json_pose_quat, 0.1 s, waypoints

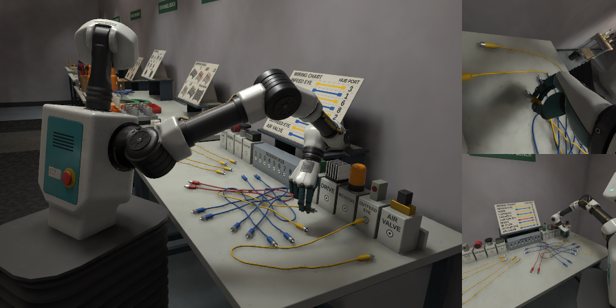R 424 -458 67, 1 1 -100, -100 -8 -1, 10, tips 15 34 124, 24 59 125, 7 58 125, -10 41 57, -22 41 51. Base. Camera -526 -777 522, 81 51 -29, 54 -84 3
{"arm": {"position": [0.424, -0.458, 0.067], "rotation": [0.006, -0.733, 0.680, -0.001], "gripper": 0.010, "thumb": [0.015, 0.034, 0.124], "index": [0.024, 0.059, 0.125], "middle": [0.007, 0.058, 0.125], "ring": [-0.010, 0.041, 0.057], "little": [-0.022, 0.041, 0.051]}, "base": [0.000, 0.000, 0.000]}

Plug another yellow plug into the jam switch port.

{"arm": {"position": [0.393, -0.471, 0.072], "rotation": [0.006, -0.883, 0.469, 0.002], "gripper": 0.000, "thumb": [0.017, 0.055, 0.117], "index": [0.022, 0.049, 0.122], "middle": [0.005, 0.050, 0.121], "ring": [-0.010, 0.042, 0.056], "little": [-0.021, 0.041, 0.051]}}
